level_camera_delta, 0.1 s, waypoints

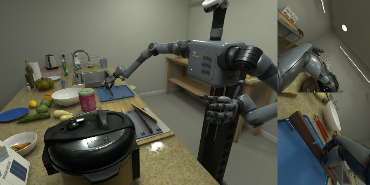R -299 532 1402, -21 90 38, -91 -3 -42, 3, tips 17 37 123, 24 56 124, 6 55 125, -13 41 57. L 229 247 483, -98 -17 7, 6 6 100, 96, tips 17 13 122, 29 -106 123, 6 -107 125, -18 -107 121. Base. Camera 598, -1 39 92, 100 2 0

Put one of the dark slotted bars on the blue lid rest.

R490495494500501499498t502519493i499491497m500491495r500500500 L499500500 B500500500
